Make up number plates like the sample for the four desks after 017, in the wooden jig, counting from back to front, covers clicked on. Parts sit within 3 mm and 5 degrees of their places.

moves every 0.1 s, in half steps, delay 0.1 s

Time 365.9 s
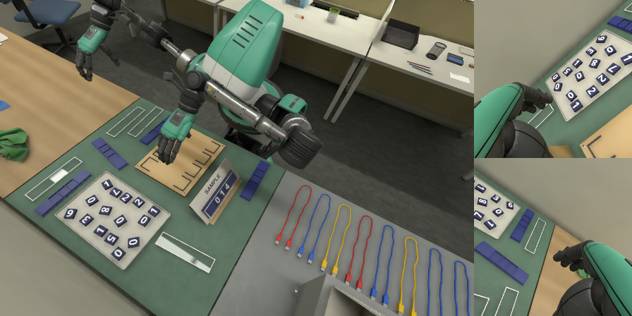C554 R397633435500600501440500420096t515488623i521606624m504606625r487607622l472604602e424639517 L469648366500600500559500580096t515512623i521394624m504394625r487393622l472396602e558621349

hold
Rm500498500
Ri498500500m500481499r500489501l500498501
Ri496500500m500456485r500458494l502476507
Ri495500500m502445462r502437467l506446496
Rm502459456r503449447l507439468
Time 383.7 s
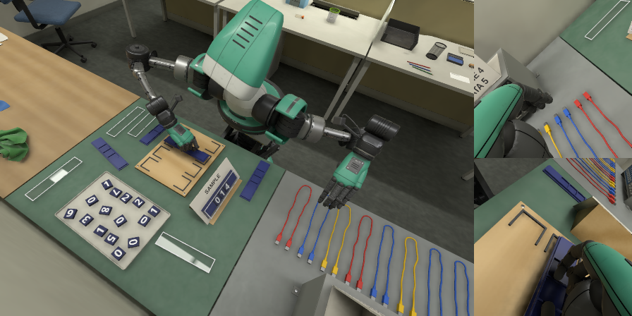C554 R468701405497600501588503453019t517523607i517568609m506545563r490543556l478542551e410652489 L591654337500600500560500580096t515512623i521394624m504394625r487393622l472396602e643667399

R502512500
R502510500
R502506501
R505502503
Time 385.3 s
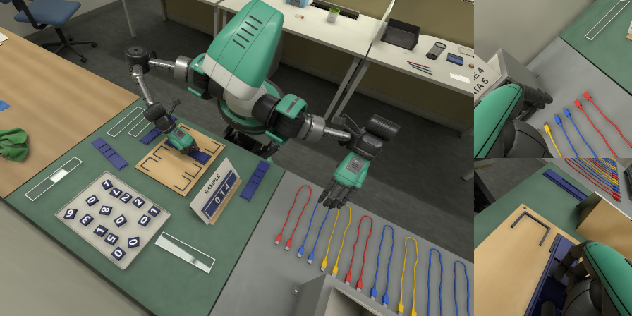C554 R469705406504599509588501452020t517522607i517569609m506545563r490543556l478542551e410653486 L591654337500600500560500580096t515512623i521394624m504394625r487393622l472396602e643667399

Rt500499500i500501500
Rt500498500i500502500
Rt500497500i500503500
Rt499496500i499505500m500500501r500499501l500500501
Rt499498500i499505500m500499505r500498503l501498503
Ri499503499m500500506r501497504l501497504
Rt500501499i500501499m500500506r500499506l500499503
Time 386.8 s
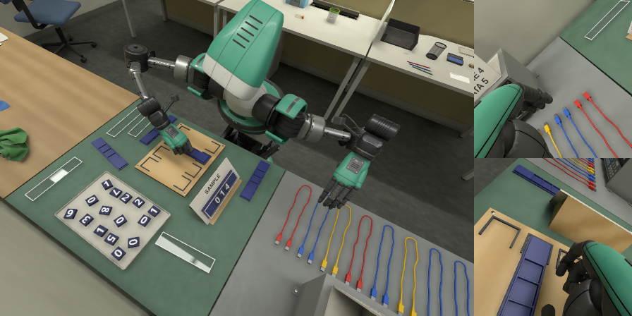C554 R464695397505599510576502435025t516519606i516575608m506544574r490540565l478539560e410650484 L591653337500600500560500580096t515512623i521394624m504394625r487393622l472396602e643667399

R434486393501572504500
R434490391500574506500
R436494392500574506500
R436498392500574506500e513466429
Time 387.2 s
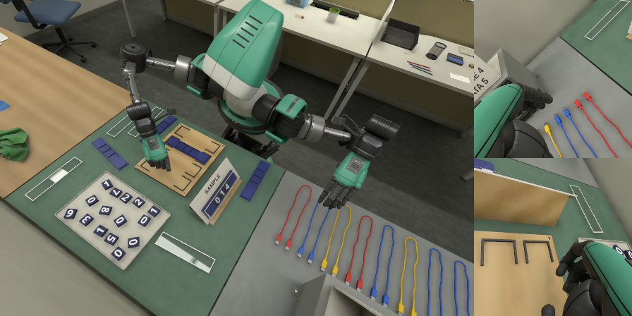C554 R451692376506599508536505407025t516519606i516575608m506544574r490540566l478540560e410644475 L591654337500600500559500580096t515512623i521394624m504394625r487393622l472396602e643667399

R436502390500574506500e520460423
R436504390498574509500
R436508390499574511500
R436514392499574511500
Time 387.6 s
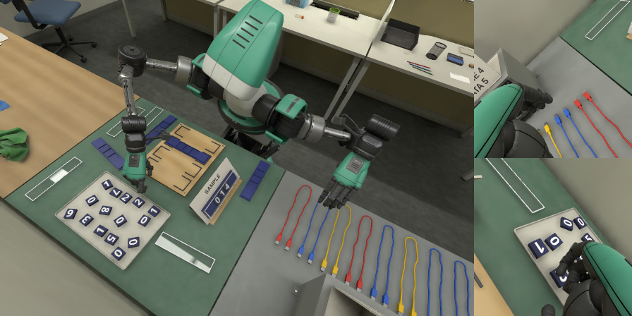C554 R438692354506600505487506401025t516519606i516575608m506544574r490540566l478540560e414637460 L591654337500600500559500580096t515512623i521394624m504394625r487393622l472396602e643667399

R436520392498572509500e550490395
R440524400496568509500
R447528410496562509500
R460530430498550509500
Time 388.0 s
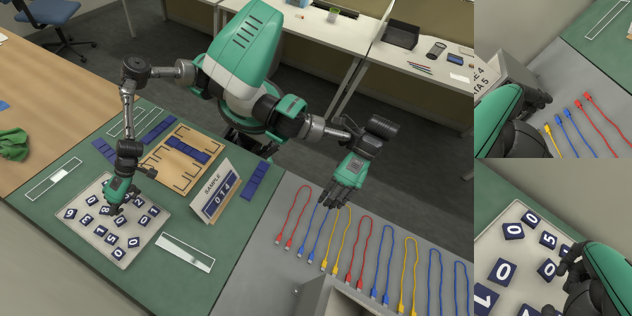C554 R425696333502600502442503418025t516519606i516575608m506544574r490540566l478540560e423636439 L591653337500600500560500580096t515512623i521394624m504394625r487393622l472396602e643667399

R471528451498534507500
R483520473499520504500
hold
R500502498499502502500
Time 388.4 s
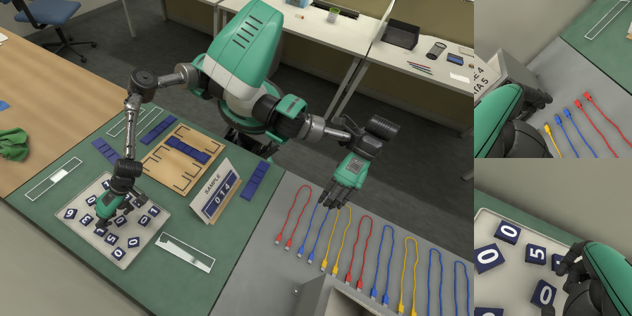C554 R420700324499600501426500433025t516519606i516575608m506544574r490540566l478540560e431640426 L591654337500600500560500580096t515512623i521394624m504394625r487393622l472396602e643667399

R500500500
hold
hold
hold
R500518502500498500500
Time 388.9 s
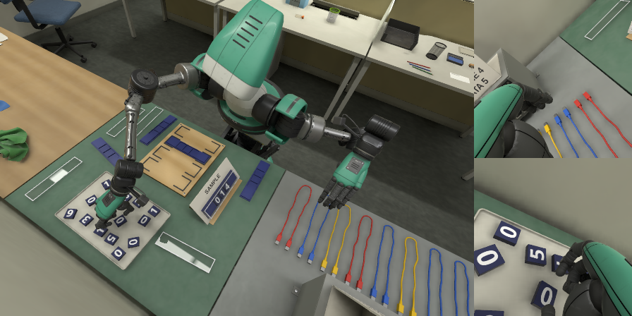C554 R420700324498600500426499433025t516519606i516575608m506544574r490540566l478540560e432640426 L591654337500600500560500580096t515512623i521394624m504394625r487393622l472396602e643667399

R499532502500494500500
R499536502e498508499
R500520500e500502500
R502508500
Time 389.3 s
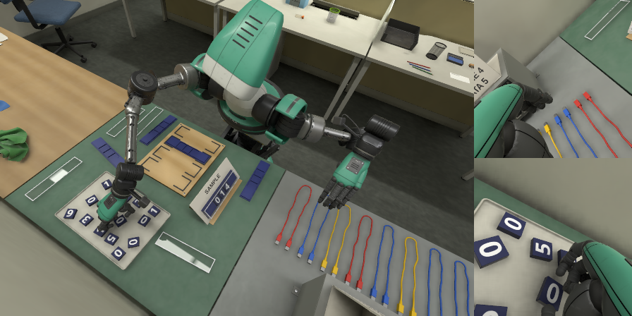C554 R420706325498600501428499431025t516519606i516575608m506544574r490540566l478540560e431642426 L591654337500600500560500580096t515512623i521394624m504394625r487393622l472396602e643667399

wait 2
R500500500
hold
Rt500504500i500495500
hold
